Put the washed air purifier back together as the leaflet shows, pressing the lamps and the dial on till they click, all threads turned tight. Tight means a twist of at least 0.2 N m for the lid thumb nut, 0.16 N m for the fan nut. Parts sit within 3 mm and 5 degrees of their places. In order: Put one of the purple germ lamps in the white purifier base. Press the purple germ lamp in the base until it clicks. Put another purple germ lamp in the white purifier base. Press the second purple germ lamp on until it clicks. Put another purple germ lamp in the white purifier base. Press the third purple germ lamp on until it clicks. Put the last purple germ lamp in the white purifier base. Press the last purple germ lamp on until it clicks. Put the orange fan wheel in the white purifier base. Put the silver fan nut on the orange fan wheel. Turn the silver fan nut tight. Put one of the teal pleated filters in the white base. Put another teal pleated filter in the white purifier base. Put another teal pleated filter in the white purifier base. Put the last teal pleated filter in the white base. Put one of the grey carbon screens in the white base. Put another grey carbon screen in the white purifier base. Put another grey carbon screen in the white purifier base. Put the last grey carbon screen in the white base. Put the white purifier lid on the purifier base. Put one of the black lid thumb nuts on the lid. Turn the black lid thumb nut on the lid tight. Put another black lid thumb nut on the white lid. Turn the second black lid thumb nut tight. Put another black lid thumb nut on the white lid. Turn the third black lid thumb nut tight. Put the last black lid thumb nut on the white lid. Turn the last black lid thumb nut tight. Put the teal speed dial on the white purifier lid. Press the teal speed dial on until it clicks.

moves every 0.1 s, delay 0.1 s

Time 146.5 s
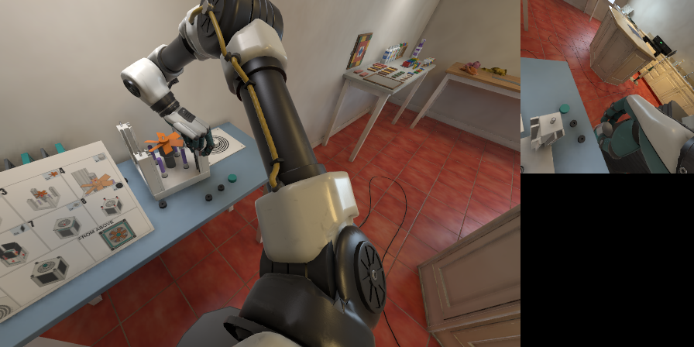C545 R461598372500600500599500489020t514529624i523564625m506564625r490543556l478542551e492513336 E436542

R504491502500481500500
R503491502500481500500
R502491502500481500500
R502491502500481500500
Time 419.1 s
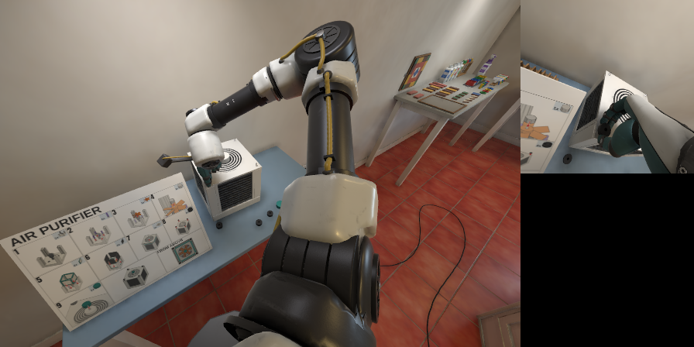C543 R457620370499600500471500596016t515530624i524561625m506561625r490540561l479540555e529523346 E436542

R499498499500516499500t503529488i496485494r500501497l500501498
R499498499500523499500l500501498
R499498499501526500500
R500498499500528500500t504529488i497484494r499501499l500501499
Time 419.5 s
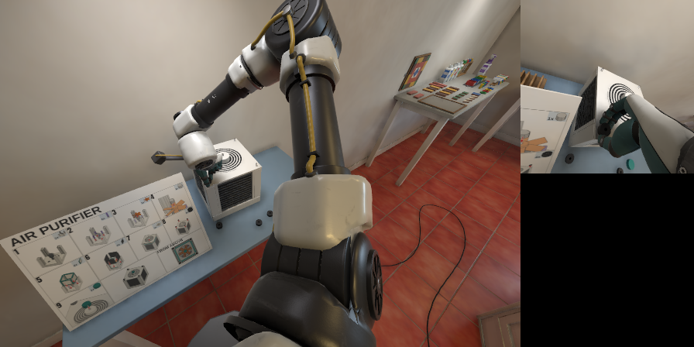C543 R458620370500600500493500600015t514530624i524561625m506560625r491541558l479541553e513513342 E436542

R500498499500528500500
R500498499500528500500
R500498499500522500500t505530488r500502499l500501499
hold
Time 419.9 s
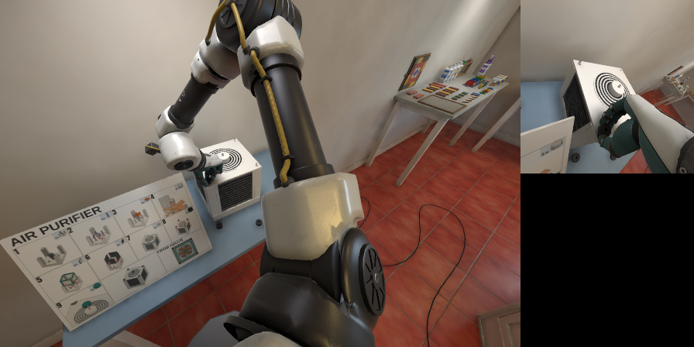C543 R457620370500600501534499594015t513530624i525560625m505560625r490541557l478541552e496509338 E436542

hold
R500498499
R500498499500501500500
Rt507529488
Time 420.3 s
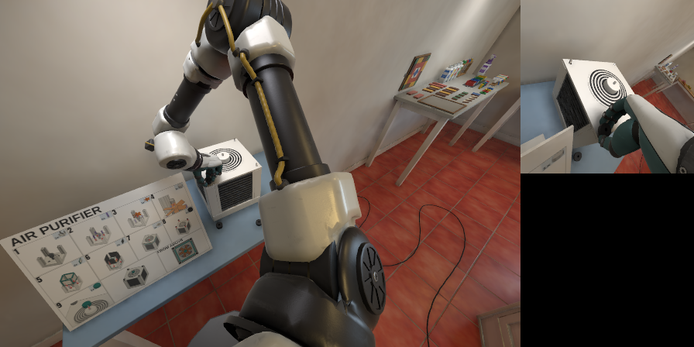C543 R457620370500600500542500591015t513530624i525560625m505561625r490543556l478542551e494509337 E436542

R500498499500500500500
Rt503515495i498492497m500493497
Rt499500500i500499500m500500501
Rt499498500i500502500m500502500
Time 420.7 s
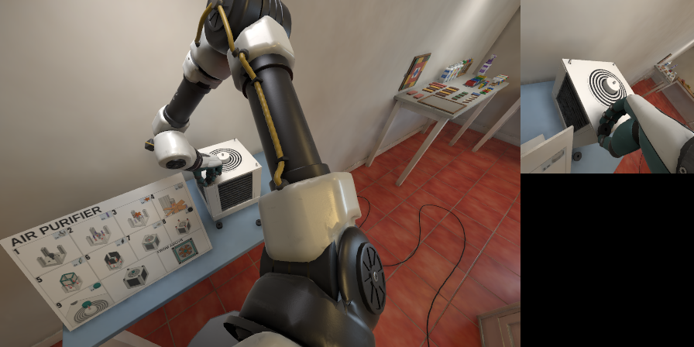C543 R457620370500600500543500590016t514530624i525560625m505561625r490543556l478542551e494509337 E436542

Rt499497500i500504500m500504500
Rt500494499i500509499m500508499r500499502l500499501
Rt501494500i499508500m501509500r500500504l501498505
Rt502498500i499505500m501505500r500499503l500499503
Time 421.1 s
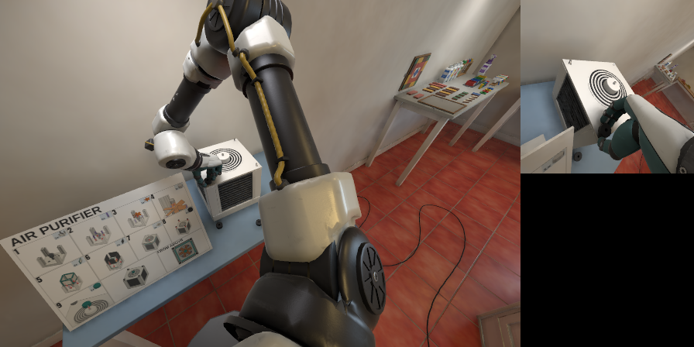C543 R457620370500600500543500590028t513524624i525567625m505567625r490542557l478542551e494509337 E436542

Rr500498506l501498505
R501498499500489500500m500499500l500500503
R501498499500470500500r500500503
R500498498500461500500r500500502l500500502
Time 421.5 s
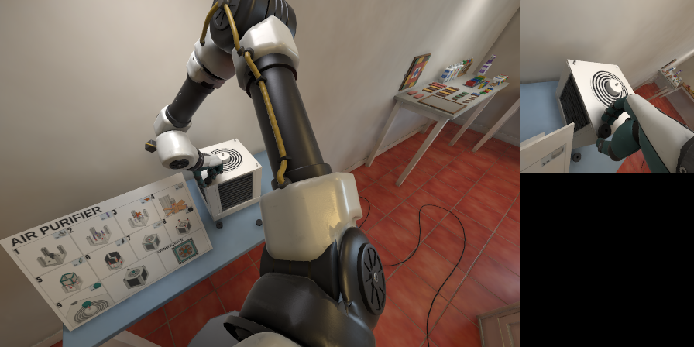C543 R458620370500600500531500595031t515523624i524570625m506570625r490540563l478540557e496509338 E436542

R500499498500465500500r500500502
R500499498500470500500
R500498499500474500500r500500501
R500498498501483501500l501499501
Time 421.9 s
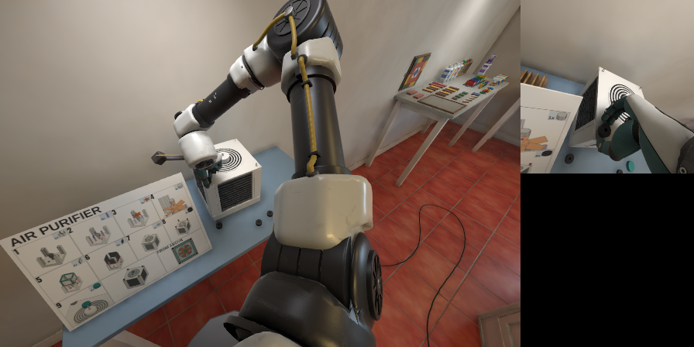C543 R457620370500600500480500598031t515524624i524570625m506570625r490541565l478540559e516515343 E436542

R499499498
hold
hold
hold
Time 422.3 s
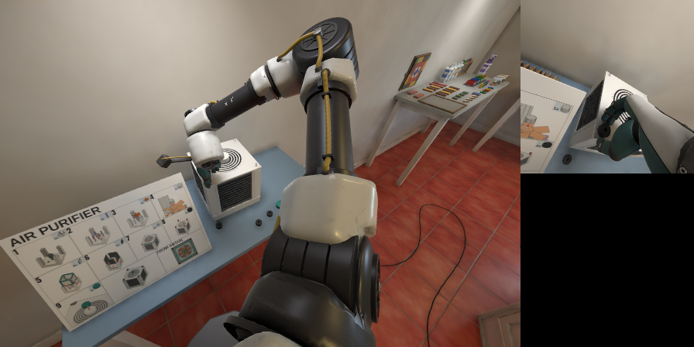C543 R457620370499600500471499596031t515524624i524570625m506570625r490541566l479539559e527522346 E436542

hold
R501499500
hold
hold
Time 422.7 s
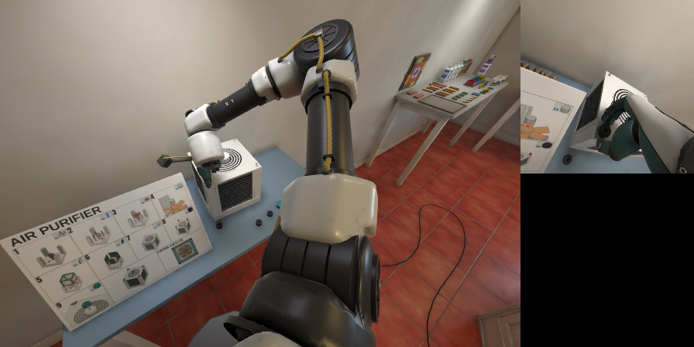C543 R457620370499600500471499596031t515524624i524570625m506570625r490541566l479539559e528523346 E436542

hold
Rt500504500i499496500m500495500
hold
Rt500504500i500495500m500495500
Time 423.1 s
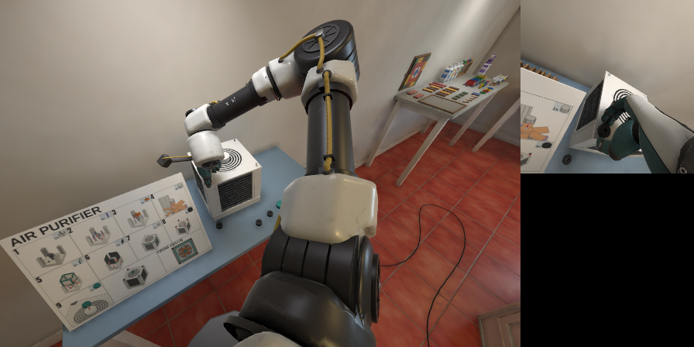C543 R457620370499600500471499596027t515525624i524568625m506567625r490541566l479539559e528523346 E436542

Rt500504500i500496500m500495500
Rt500499500i500496500m500495500
Ri500495500m500495500
Ri500495500m500499500
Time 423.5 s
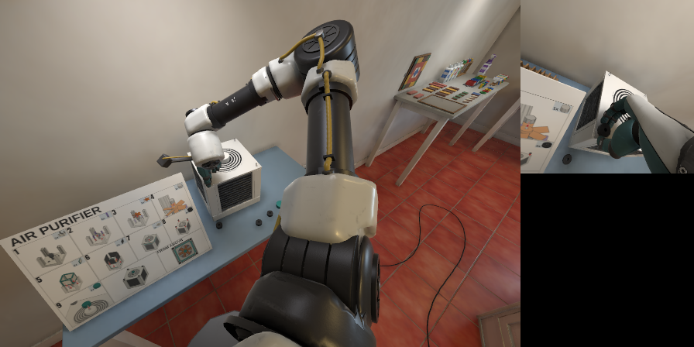C543 R457620370499600500471499596021t515526624i524563625m506562626r490541566l479539559e528523346 E436542

Rt501505499i500498499m500498498
Rt501516497i499495498m500494497r500500498l500501498
Rt502523493i498491496m500490495r500500497l501500497
Rt502520494l501500497
Rt502520494i498489497m499489496r500500497l501500497
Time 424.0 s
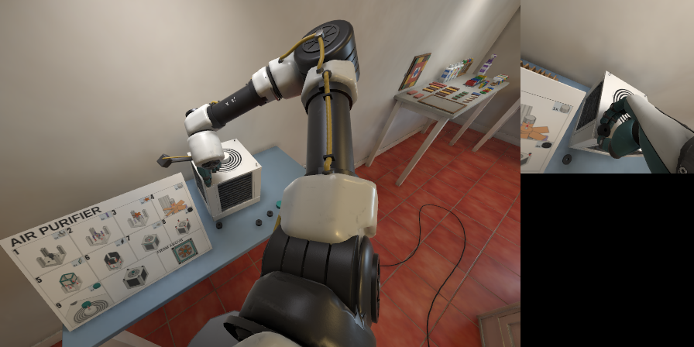C543 R457620370499600500471499596017t515529624i524562625m507560625r490541564l479539558e528523346 E436542

R499498499500501500500t502520494r500500497
R499498499500505500500t502521493i498488496l500500498
R500499499500511499500t502522493r500500497l500500498
R500499499500519499500t503523492m500489495l500500498
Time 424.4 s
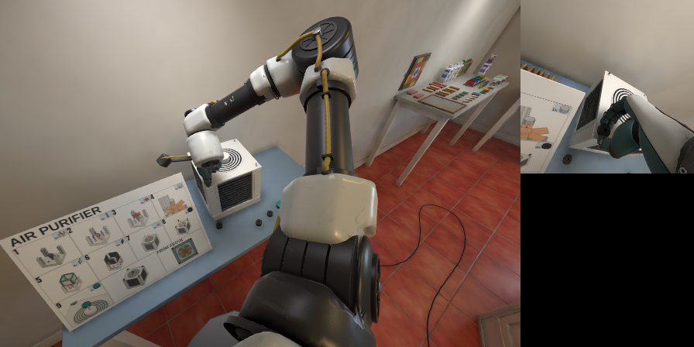C543 R457620370499600500474500597017t515529624i524561625m506560625r490540561l479539555e526521345 E436542

R499499498500525500500t503524492r500501497l500501498
R499498498500527500500
R499498499499527500500t504526490i498488495m499488494l500501499
R499499499499528501500t505529489i498486495m499486493r499501499l500501499
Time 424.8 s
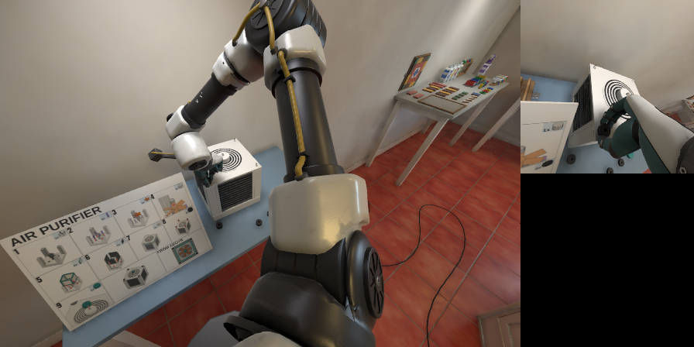C543 R458620370500600500507500600016t513529624i523561625m507560625r491541557l479540552e506511340 E436542

R499498499500527501500
R499498499500518500500i498487495r499501499l500501499
Rt507529489r500501499
hold
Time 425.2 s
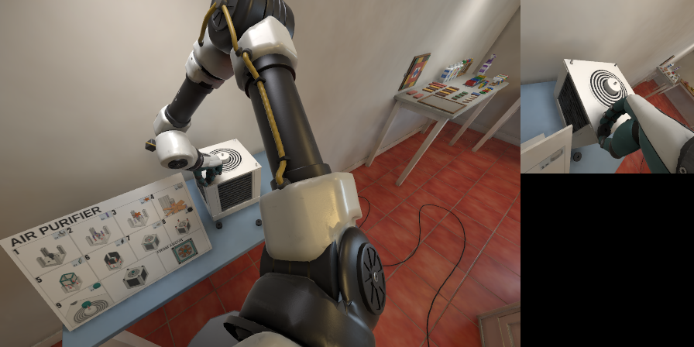C543 R457620370500600500542500591016t512529624i524560625m507560625r490542557l478541551e495509337 E436542

hold
R500498499500500500500
hold
hold
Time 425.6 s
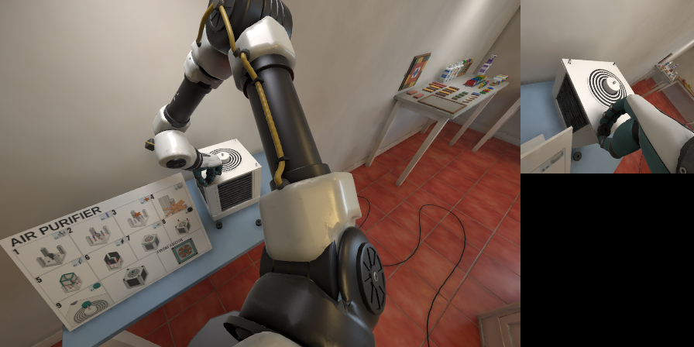C543 R457620370500600500543500590016t513529624i524560625m508560625r490542556l478542551e494509337 E436542

hold
Rt505519494i498491497m498490496
Rt501505499i499498499m500498499
Rt500499500i500502500m500502500
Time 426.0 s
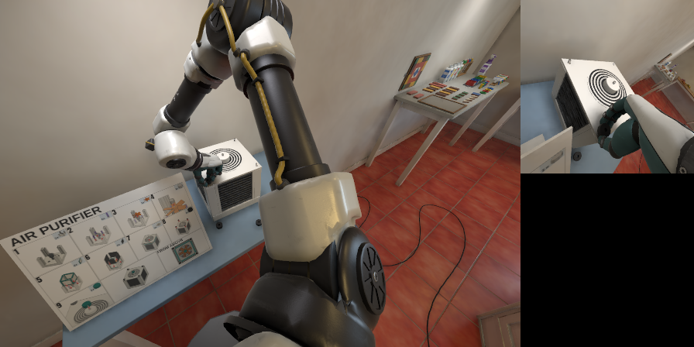C543 R458620370500600500543500590016t513529624i524561625m507560625r490542556l478542551e494509337 E436542

Rt500497500i500503500m501504500
Rt500494500i500506500m501508500r500500501l500500501
Rt502494500i500507500m500509500r500500503l500498504
Rt502497500m499506500r500499504l500499503
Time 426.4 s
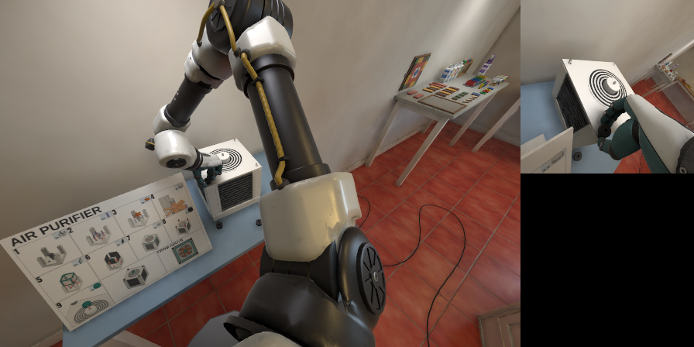C543 R457620370500600500543500590027t513524624i524566625m508567625r490542557l478542551e495509337 E436542

Rt502500500m499501500r500498507l501498505
R501498498500494500500t501502500m499499500l500500503
R500498498500476500500i499500500r500500503l500500503
R500498498500462500500r500500502l500500502
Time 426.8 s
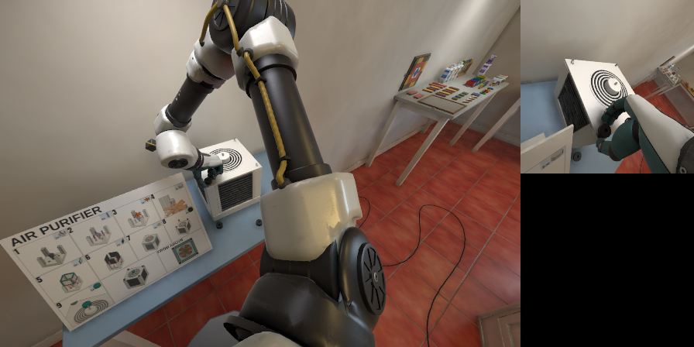C543 R458620370500600500535500594031t515523624i524570625m507570625r490540564l478540557e496509338 E436542

R500498498500462500500r500500502
R500498498501469501500
R500499498501473501500l501500501
R499499498500480500500
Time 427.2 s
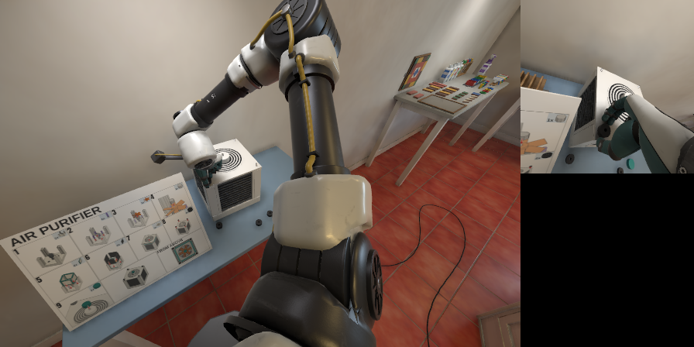C543 R457620370499600500483500599031t515524624i523570625m506570625r490540566l478540558e515514343 E436542

R499498497500491499500
Rl500499501
hold
hold
